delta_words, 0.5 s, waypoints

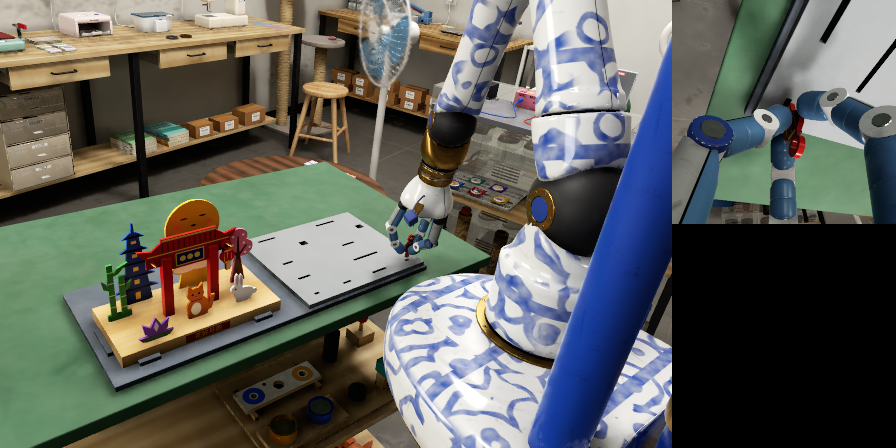R 185 501 881, -8 99 13, -55 -15 82, 13, tips 0 -3 145, 17 8 146, -19 10 146. Base. Camera 1334, 4 47 88, 100 -9 0

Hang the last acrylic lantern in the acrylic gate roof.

R left 132 up 55 near 111 tipaway 1 cw 5 close 13t500500500i496499499m504499499 B500500500
